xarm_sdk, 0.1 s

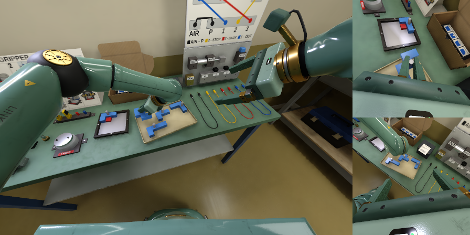R 436 -154 304, 54 51 -67, 82 -48 29, 110. L 552 156 93, 21 71 -67, 96 -28 1, 12. Base. Camera 152 -2 498, 64 -1 -76, -2 -100 0
right.set_servo_cartesian([435.7, -153.6, 304.3, 156.4, -42.7, 76.1])
right.set_gripper_position(850)
left.set_servo_cartesian([551.9, 155.8, 93.0, 179.2, -47.7, 74.2])
left.set_gripper_position(90)
base.move(0.0, 0.0, 0.0)

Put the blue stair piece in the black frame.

right.set_servo_cartesian([435.4, -153.0, 304.4, 156.3, -42.6, 76.1])
left.set_servo_cartesian([550.0, 178.4, 112.4, 179.5, -48.1, 61.0])
left.set_gripper_position(0)
